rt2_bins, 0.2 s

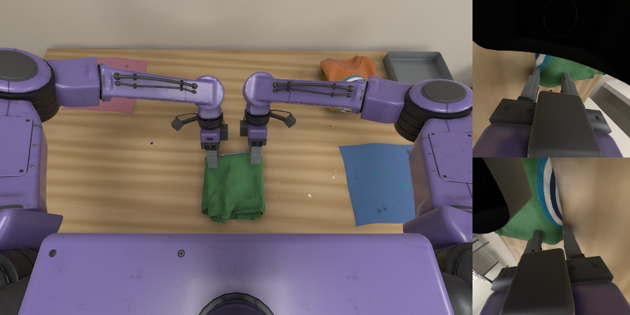R 397 -56 27, -41 0 -91, 91 -1 -41, 43. L 384 70 27, -42 0 -91, -91 1 42, 44. Base. Head 0 66. Camera 110 0 652, 41 0 -91, 0 -100 0

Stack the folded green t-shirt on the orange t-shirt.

0 130 127 127 128 128 128 156 130 128 127 128 128 128 155 128 128 128 128 128
